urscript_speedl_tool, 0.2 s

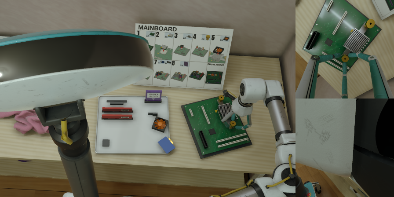R 405 1403 656, 0 100 0, 94 0 35, 31, tips 0 -22 200, 19 10 199, -19 11 199. Base. Camera 1472, 3 88 48, 100 -3 0

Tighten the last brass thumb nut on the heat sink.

speedl(in_tool([0.001, 0.002, 0.001, 0.00, -0.01, -2.18]), a=5)
rq_move(223)
set_thumb([0.000, 0.030, 0.000])
set_index([-0.017, -0.007, 0.001])
set_middle([0.021, -0.010, 0.000])
set_base([0.000, 0.000, 0.00])
